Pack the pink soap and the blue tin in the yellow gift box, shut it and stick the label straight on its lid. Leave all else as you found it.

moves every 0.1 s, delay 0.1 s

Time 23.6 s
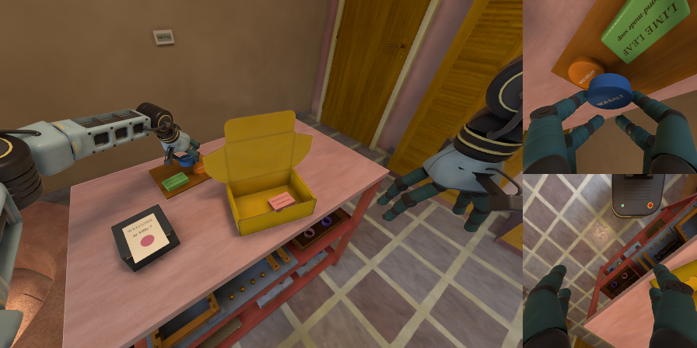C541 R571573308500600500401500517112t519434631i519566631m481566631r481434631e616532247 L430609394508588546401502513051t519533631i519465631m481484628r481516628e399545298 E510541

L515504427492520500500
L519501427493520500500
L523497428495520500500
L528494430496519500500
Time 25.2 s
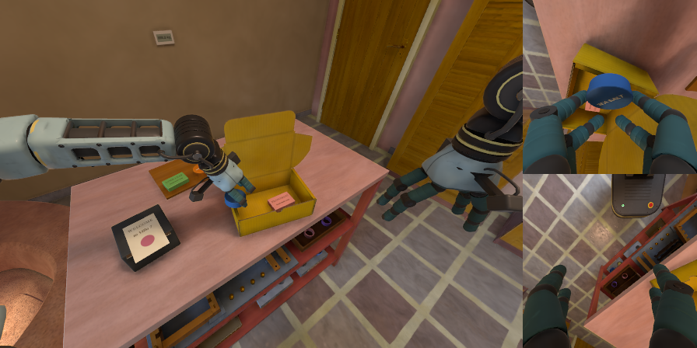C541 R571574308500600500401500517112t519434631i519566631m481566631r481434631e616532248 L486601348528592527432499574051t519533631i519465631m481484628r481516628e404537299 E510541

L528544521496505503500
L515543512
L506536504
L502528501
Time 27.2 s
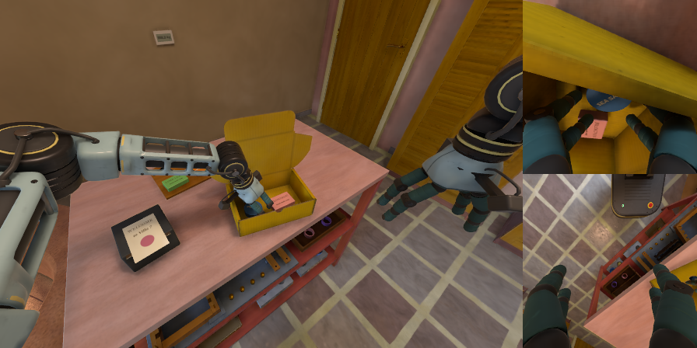C541 R571574308500600500401500517112t519434631i519566631m481566631r481434631e616532247 L494622354526594522436500576074t518545631i519454631m481463631r481537631e415545307 E510541

hold
R500500500500498500500 Lm500497500r500503500
R504502506502490500500 L499496499
R509506513504480500500 L499492499
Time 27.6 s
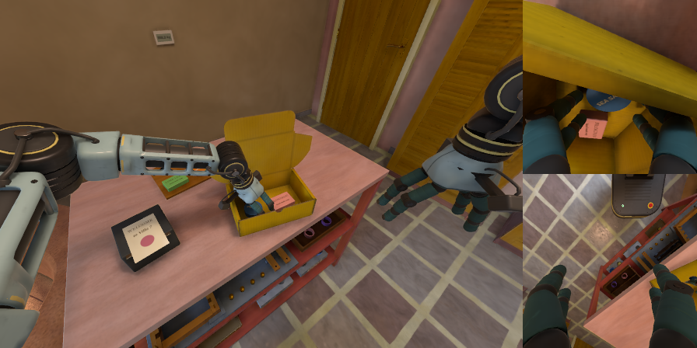C541 R572574309500600500401500514112t519434631i519566631m481566631r481434631e616532248 L494621354526594522436500576070t518543631i519457631m481458631r481542631e415545307 E510541

R513509520507470500500 L500487499
R517511525508463500500 L500483499
R519512528509459501500 L500477499
R519513529509457502500 L500471498e499487497
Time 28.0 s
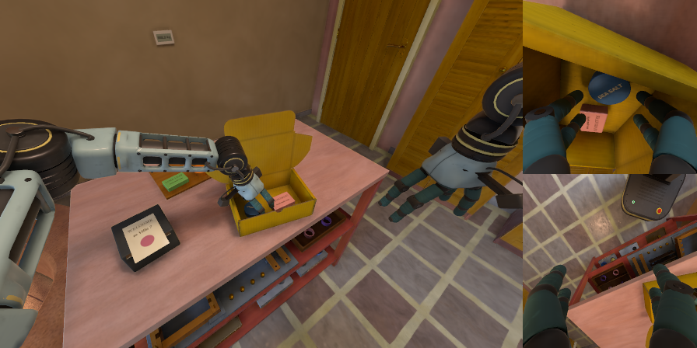C541 R576577316498600507403499477112t519434631i519566631m481566631r481434631e617535248 L494617353526594522436500576070t518543631i519457631m481457631r481542631e414543306 E510541

R520513529509457503500 L500466497e499484496
R520513529509457504500 L500462494500501500500
R520513529508457505500 L501462488
R520513530507457506500 L502463483
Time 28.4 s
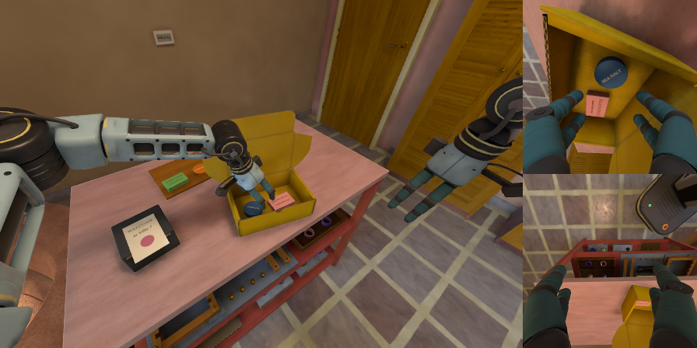C541 R582581325489599512421499439112t519434631i519566631m481566631r481434631e618538249 L494607352526594522436500577070t518543631i519457631m481457631r481542631e414539305 E510541

R520513531507457506500e493506519 L502465480
R520513530506458507500 L501467480
R519512528505461507500 L499471485
R516510525504466507500 L497475492
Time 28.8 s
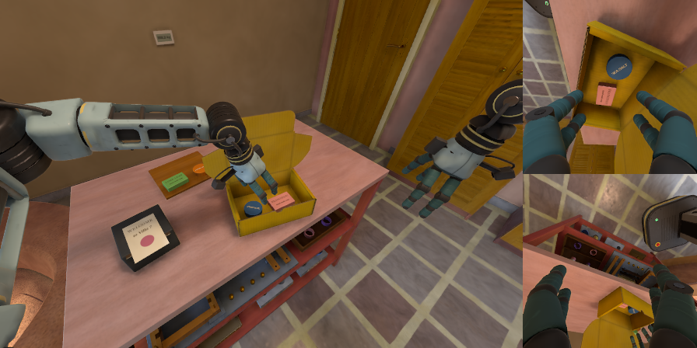C541 R589586336475596509463499407112t519434631i519566631m481566631r481434631e615542256 L495595346526594522436500577070t518543631i519457631m481457631r481542631e411533302 E510541

R510507517503476505500 L497483497
hold
hold
L499498498
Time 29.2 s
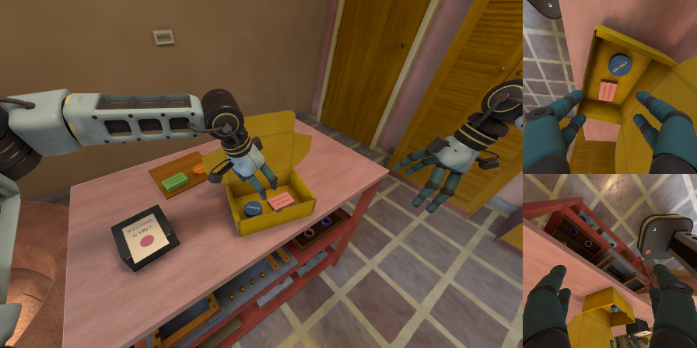C541 R591588340469595505483499402112t519434631i519566631m481566631r481434631e612543261 L494591346526594522436500577070t518543631i519457631m481457631r481542631e410532301 E510541

hold
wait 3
R499498499 L498500500
hold
hold
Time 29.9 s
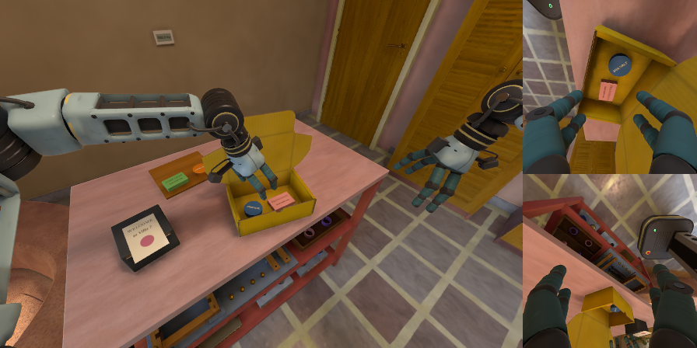C541 R591588340469595505483500401112t519434631i519566631m481566631r481434631e612543261 L494590345526594522436500577070t518543631i519457631m481457631r481542631e410532301 E510541

L499500500
hold
hold
hold
B500497503
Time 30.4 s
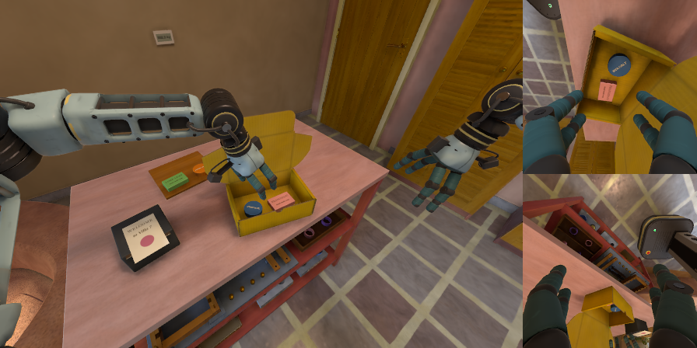C541 R591587340469595505483500401112t519434631i519566631m481566631r481434631e612543261 L494591346526594522436500577070t518543631i519457631m481457631r481542631e410532301 E510541

B502490514
B505480528
B507469542
R503501499500500500500 B509460554
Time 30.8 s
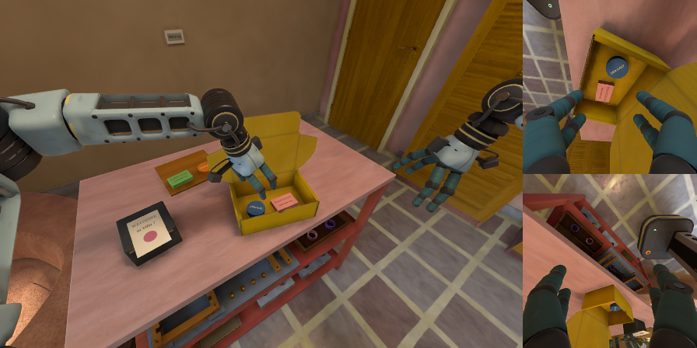C541 R592587341469595505483500401112t519434631i519566631m481566631r481434631e613543261 L494591346527594522436500577070t518543631i519457631m481457631r481542631e411532301 E510541

B511454563
R501500498 B512450568
B513448571
B513449571
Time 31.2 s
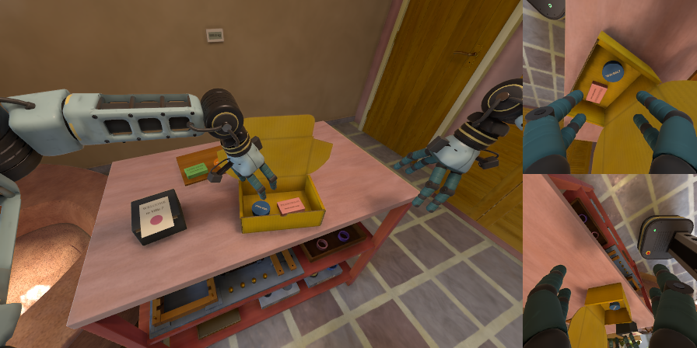C541 R591587340469595505483500401112t519434631i519566631m481566631r481434631e612543261 L494590346526594522436500577070t518543631i519457631m481457631r481542631e410532301 E510541

B512452567
B510456560
B508463550
B506472538
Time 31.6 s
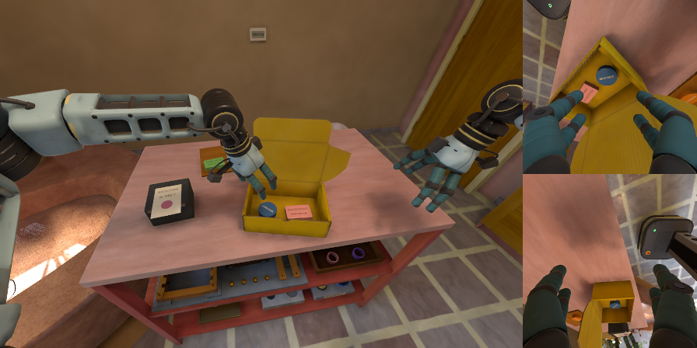C541 R591588340469595505483500401112t519434631i519566631m481566631r481434631e610543259 L494591346526594522436500577070t518543631i519457631m481457631r481542631e409532302 E510541

B504483524
B502493510
hold
hold
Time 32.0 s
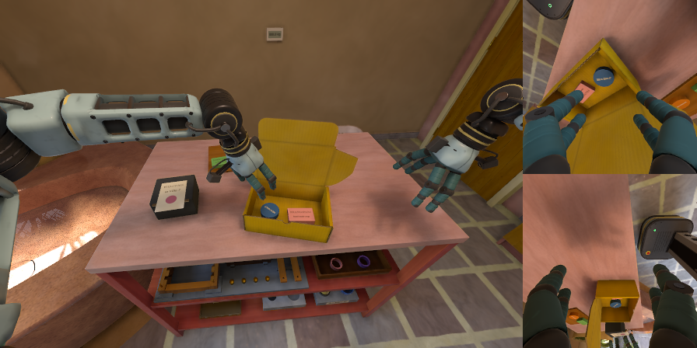C541 R591587340469595505483500401112t519434631i519566631m481566631r481434631e612543261 L493591346526594522436500577070t518543631i519457631m481457631r481542631e409532300 E510541

hold
R501500499
hold
hold
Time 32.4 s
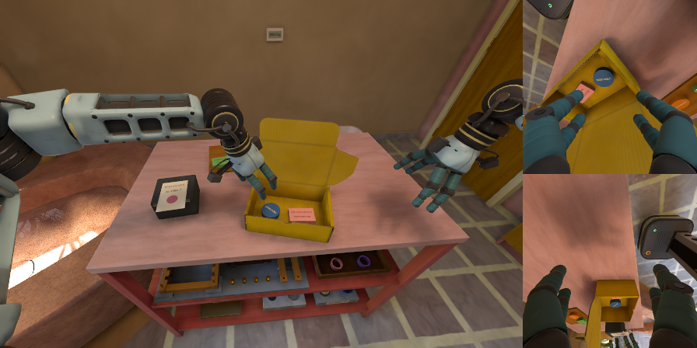C541 R591587340469595505483500401112t519434631i519566631m481566631r481434631e612543261 L494591346526594522436500577070t518543631i519457631m481457631r481542631e410532301 E510541

hold
R493500503t500506500i500494500m500494500r500506500 L484500504499507500500t500494500i500505500m500506500r500494500
R488501508t500512500i500488500m500488500r500512500 L469500509497515500500t500488500i500512500m500512500r500488500
R480502514t500512500 L453501516496522500500t500488500m500512500r500488500
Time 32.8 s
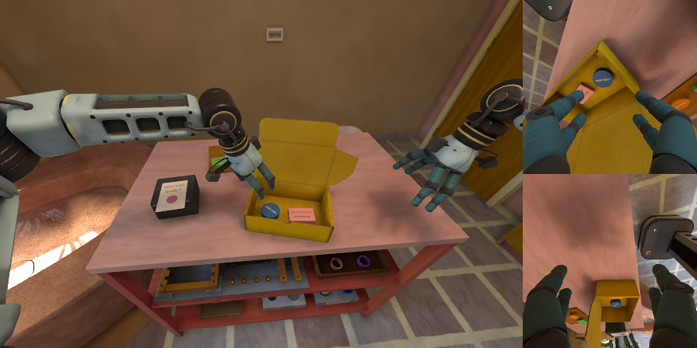C541 R591588341469595505483500401109t519437631i519563631m481563631r481437631e612543261 L492591347527594520439500579065t518540631i519459631m481460631r481540631e409533301 E510541

R474502519t500511500i500489500m500489500r500511500 L444501521495527500500t500488500i500512500m500512500r500488500
R470502522t500511500i500489500m500489500r500511500 L442500529496530501500t500495500i500505500m500505500r500495500
R468503523t500511500i500489500m500489500r500511500 L448499536498532501500t500496500i500505500m500505500r500495500
R469503523t500511500i500489500m500489500r500511500 L464498543501535501500t500497499i500504499m500504499r500496499
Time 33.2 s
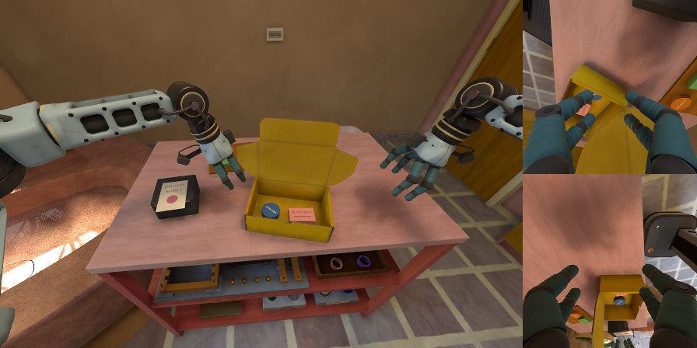C541 R582589348469595505483500401077t519454631i519548632m481548632r481452632e606543269 L473591355531595505469505595041t518528631i519471631m481471631r481528631e402540298 E510541

R470503523t500511500i500489500m500489500r500511500 L481497548503536501500t500493499i500510498m500510498r500490498
R474503520t500511500i500489500m500489500r500511500 L494498547505535500500t500498499i500504499m500503499r500497499
R478502516t500512500i500489500m500489500r500511500 L502498540505531500500t500501500i500500501m500499500r500501500
R486501509t500507500i500489500m500489500r500511500 L504499526504521499500i500497501r500504501
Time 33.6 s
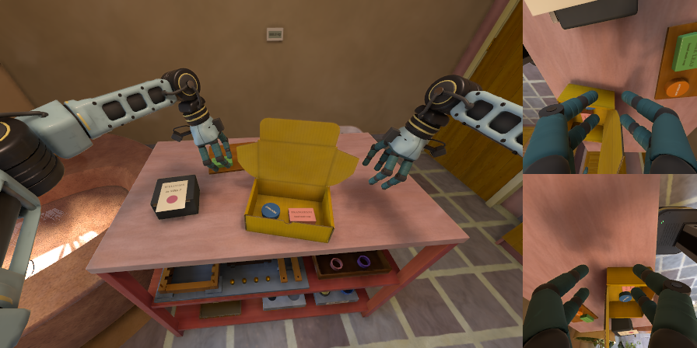C541 R574590354469595505483499401055t519466631i519537632m481537632r481463632e600543275 L468590369531595497503503600030t518523630i519477630m481477630r481523630e410542303 E510541

Rt500506499i500495499m500495499r500505499 Lt500502501m500497501
Ri500494499m500494499r500506499
Rt500504499i500495499m500495499r500505499
Rt500507499i500489498m500489498r500511498
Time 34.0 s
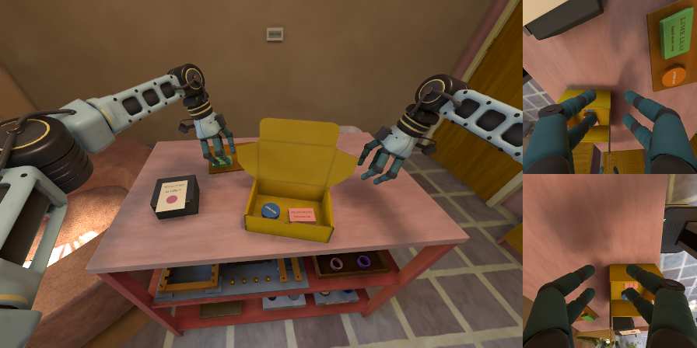C541 R571590356469595505483500401038t519474631i519528631m481528631r481472631e597543277 L469590374531595495517500599036t518526631i519474631m481474631r481526631e418543307 E510541

Rt500502500i500497500m500497500r500503500
Rt500498501i500501501m500501501r500499501
hold
L500499498
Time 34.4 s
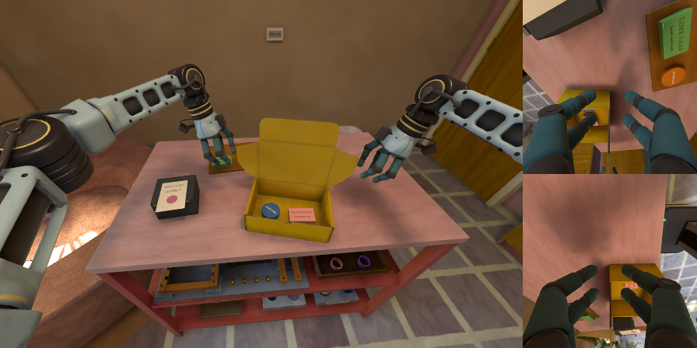C541 R571590356469595505483500401035t519474631i519525631m481525631r481475631e597543277 L469590374531595495516500599036t518526631i519474631m481474631r481526631e418543307 E510541

Ri500501500m500501500r500499500
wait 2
R493500499t500506500i500495500m500495500r500505500 L507499497t500495500i500505500m500505500r500495500
R486500501 L514499496
R479500502t500506500i500495500m500495500r500505500 L522499495t500494500i500505500m500505500
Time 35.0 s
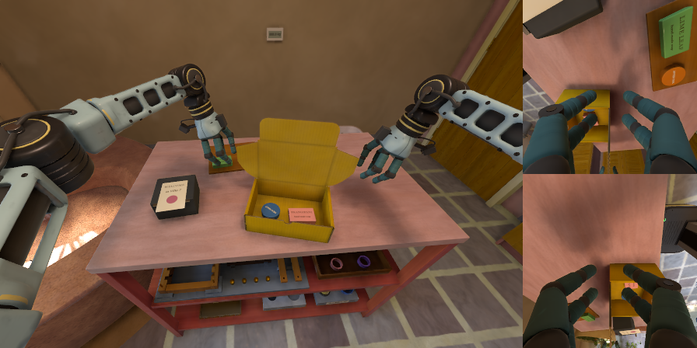C541 R569590357469595505483500401029t519478631i519523631m481523631r481477631e597543277 L471590373531595495516500599029t518523631i519477631m481477631r481523631e419543307 E510541

R475499503t500506500i500495500m500495500r500505500 L526499494t500494500i500505500m500505500r500495500
R472499503t500506500i500495500m500495500r500505500 L528499494t500495500i500505500m500505500r500495500
R472499503t500506500i500495500m500495500r500505500 L528499494t500494500i500505500m500505500r500495500
R473499503t500506500i500495500m500495500r500505500 L526499494500501500500t500494500i500505500m500505500r500495500
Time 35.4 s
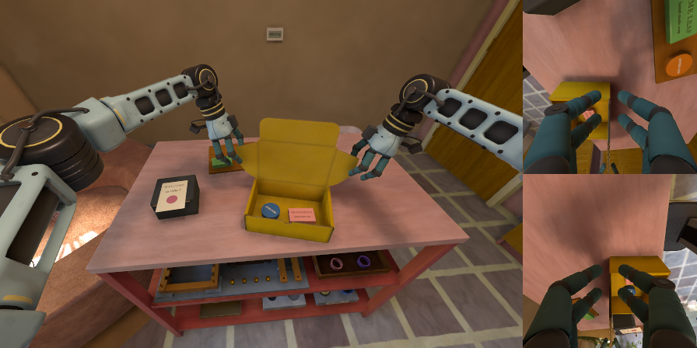C541 R562590358470595505483500401018t519484631i519518631m481518631r481482631e594543279 L478590372531595495516500599019t518517631i519482631m481481631r481518631e422543308 E510541

R477499502t500506500i500495500m500495500r500505500 L523500495t500494500i500505500m500505500r500495500
R484500501t500506500i500495500m500495500r500505500 L516500496t500494500i500505500m500505500r500495500
R491500500t500506500i500495500m500495500r500505500 Lt500494500i500505500m500505500r500495500
Rt500506500i500495500m500495500r500505500 L503499498t500494500i500505500m500505500r500495500
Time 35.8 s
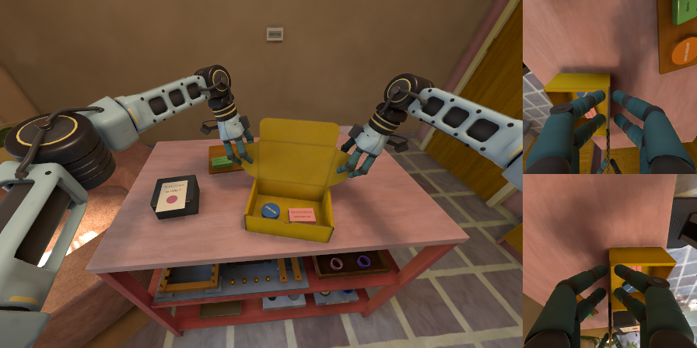C541 R555590359470595505483500401006t519491631i519513631m481513631r481487631e591543281 L485590371531595495517500598006t518510631i519487631m481487631r481513631e427543309 E510541

R498499498500501500500i500495500m500495500r500505500 L500499498500499500500t500495500i500505500m500505500r500495500
R499499496500506500500t500500499i500495500m500495500r500505500 L499499496500494500500t500499500i500505500m500505500r500495500
R498499494500512500500i500500499m500499500r500505500 L499499494500488500500i500500499m500500499r500495500e491494497
R498499493500518500500t500506498i500495498m500495498r500504498 L499499492500482500500t500496499i500503499m500503499r500499500
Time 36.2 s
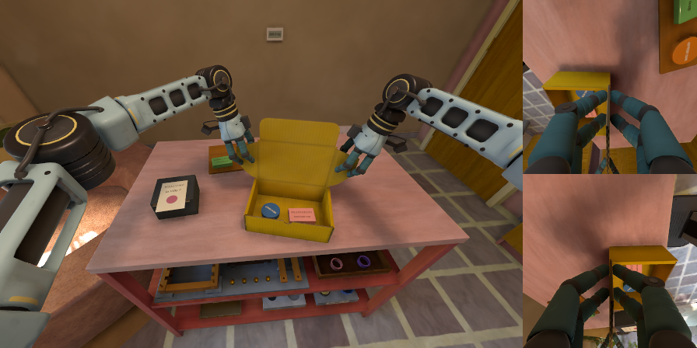C541 R555590359470595506480500402000t519493632i519509632m481509632r481492632e591543281 L485590371531595496514500599000t518507632i519490632m481490632r481508631e426543309 E510541

R497499492500521500500t500511496i500491495m500491495r500508495e513493488 L500500491500478500500t500492497i500507497m500507497r500495498
R496499491501523500500t500512495i500487494m500486493r500511494 L500499491500477500500t500489495i500513494m500513494r500491495
R496499491500524500500 L501499491500476500500t500489494i500514493m500515493r500489494
R496499491500524500500r500509495 L501499491500476500500i500513494m500514494r500490495
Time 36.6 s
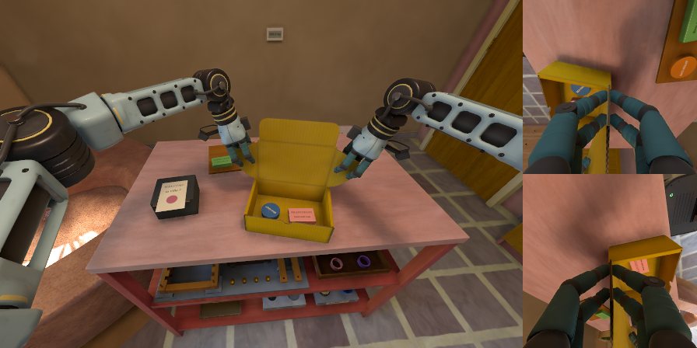C541 R554590356473595514455501411000t519495631i519509631m481509631r481494630e597540277 L485590368531595504487500599000t519506632i519492631m481491631r481505630e420539307 E510541

R496499492500524501500 L502500491500476500500t500490495r500491495
R495499492500524501500 L502499491499476499500
R495499493499524502500 L502499491499476499500
R494499493499524502500 L503499491498476498500
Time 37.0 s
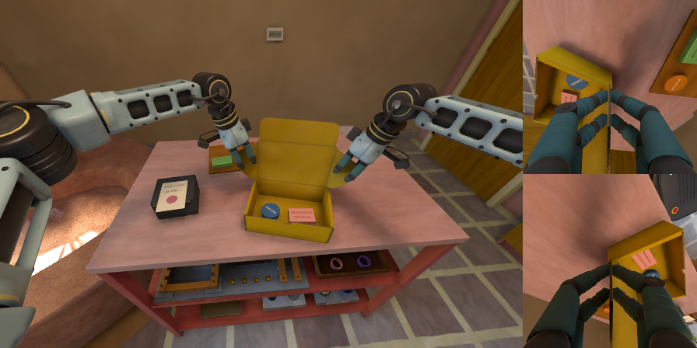C541 R553590354477595521433500426000t519495631i519509631m481508631r481494630e599538274 L486590366529595512462500592000t519506631i519492631m481491631r481506630e416537305 E510541

R493499493498524503500 L504500491497476497500
R493500494498524504500 L504500491496476497500
R493500493498524506500 L504500491496476496500
R493500493499523507500 L505500491497477495500
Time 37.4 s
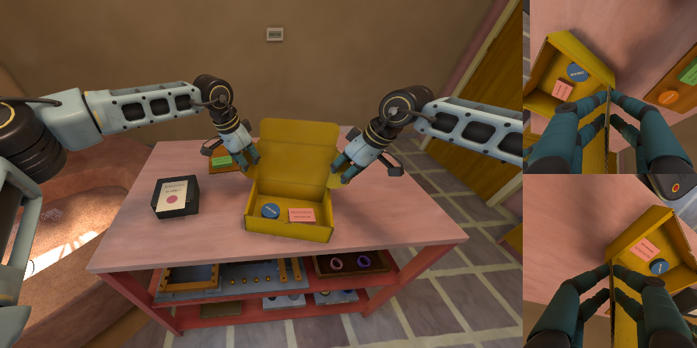C541 R551590353480595524416496446000t519495631i519509631m481508631r481494630e600536272 L487590364528595516439505579000t519506631i519492631m481491631r481506630e414535304 E510541

R492500492501523508500 L505501490498477493500
R492501491503522508500e508495490 L504501489500478491500
R492502491505521509500 L504502489501479489500
R492503490507520510500 L504503488503480488500
